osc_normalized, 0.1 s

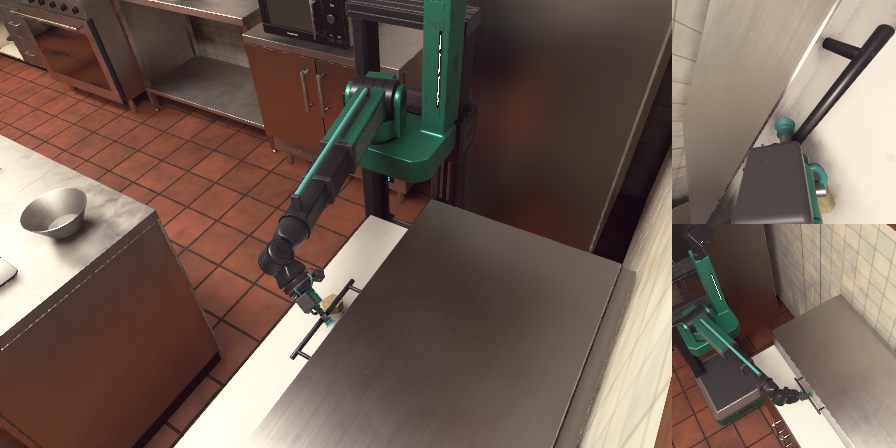R 787 322 171, 18 83 -53, 69 -49 -53, 40. Camera 1264 774 1121, -55 -46 -70, -56 82 -10

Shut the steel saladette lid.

[0.000, -0.001, 0.000, 0.000, 0.000, 0.000, -1.00]
